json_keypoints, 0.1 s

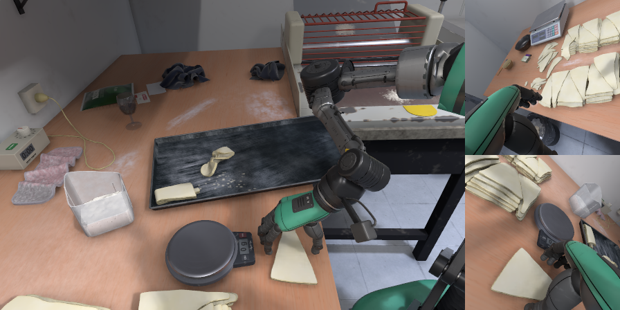R 416 -328 875, -2 -1 -100, 68 -73 -1, 76, tips 15 1 124, 21 92 125, 4 92 125, -13 93 121, -28 95 107. L 568 -26 1102, 0 0 -100, -100 0 0, 96, tips 15 12 123, 21 -106 124, 4 -106 125, -13 -107 122, -28 -104 102. Camera 720 -113 1388, -50 -63 -60, -75 66 -7
{"right": {"points": [418.6, -326.6, 995.4, 383.9, -292.4, 875.7, 449.1, -362.7, 875.1], "thumb": [15.3, 1.4, 124.3], "index": [21.3, 92.4, 125.4], "middle": [3.9, 92.1, 124.9], "ring": [-12.5, 92.8, 121.3], "little": [-28.0, 94.6, 107.2]}, "left": {"points": [568.0, -25.6, 1222.3, 510.0, -25.6, 1102.3, 626.0, -25.5, 1102.2], "thumb": [15.0, 12.0, 123.1], "index": [21.1, -105.6, 124.2], "middle": [4.0, -106.2, 125.3], "ring": [-12.6, -106.9, 121.5], "little": [-28.1, -104.4, 102.2]}}

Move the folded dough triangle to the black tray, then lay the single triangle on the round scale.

{"right": {"points": [418.2, -325.8, 981.0, 383.7, -291.6, 861.3, 448.9, -362.0, 860.8], "thumb": [15.3, 1.3, 124.3], "index": [21.2, 93.3, 125.5], "little": [-27.9, 94.6, 107.5]}, "left": {"points": [567.9, -25.4, 1222.4, 509.9, -25.5, 1102.4, 625.9, -25.4, 1102.4]}}
